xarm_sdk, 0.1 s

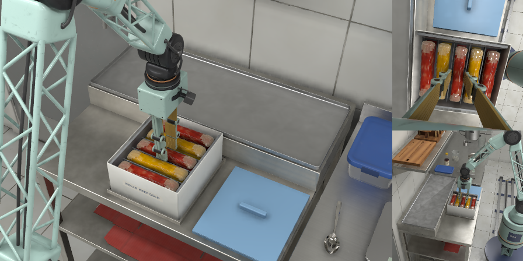R 31 -545 126, 0 0 -100, 0 100 0, 40. Base. Camera -560 349 1209, 35 -63 -69, -88 -48 0
arm.set_servo_cartesian([30.8, -545.2, 126.3, -180.0, -0.1, -179.8])
arm.set_gripper_position(193)
base.move(0.0, 0.0, 0.0)

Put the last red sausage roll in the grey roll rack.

arm.set_servo_cartesian([30.8, -545.2, 131.3, -180.0, -0.1, -179.8])
base.move(-0.1, 0.0, 0.0)
